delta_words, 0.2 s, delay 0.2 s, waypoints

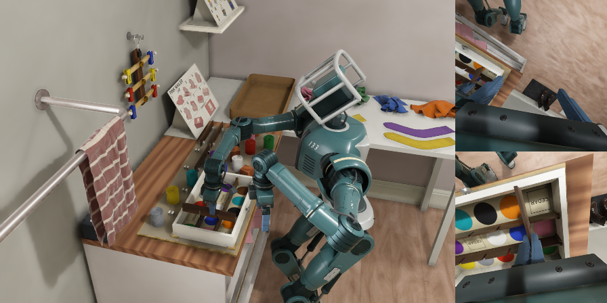R -53 1102 1287, -3 100 1, -27 0 -96, 4. L 114 919 1054, 1 100 1, 9 1 -100, 110. Base. Camera 1210, 0 54 84, 100 0 0

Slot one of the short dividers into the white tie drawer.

R right 1 down 7 tipright 2 close 4 L left 1 tipaway 0
